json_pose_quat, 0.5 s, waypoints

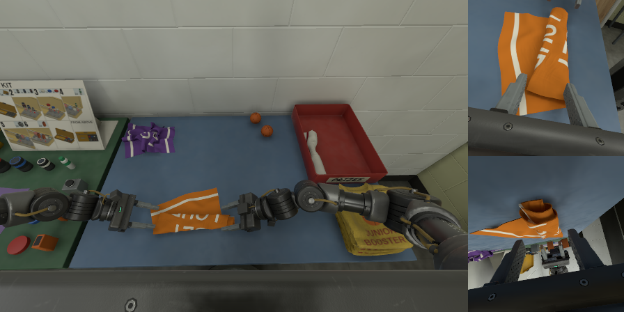R 333 29 851, -2 83 -56, -100 -3 0, 62. L 338 280 847, 3 -83 -56, -100 -3 0, 54. Base. Head 0 54. Camera 123 0 1510, 58 0 -81, 0 -100 0
{"right": {"position": [0.333, 0.029, 0.851], "rotation": [0.327, -0.634, 0.615, 0.336], "gripper": 0.062}, "left": {"position": [0.338, 0.280, 0.847], "rotation": [0.326, 0.633, -0.615, 0.338], "gripper": 0.054}, "base": [0.000, 0.000, 0.000], "head": [-0.001, 0.949]}

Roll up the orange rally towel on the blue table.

{"right": {"position": [0.332, 0.036, 0.818], "rotation": [0.326, -0.632, 0.616, 0.337]}, "left": {"position": [0.343, 0.259, 0.819], "rotation": [0.326, 0.634, -0.614, 0.337]}, "head": [-0.002, 0.949]}
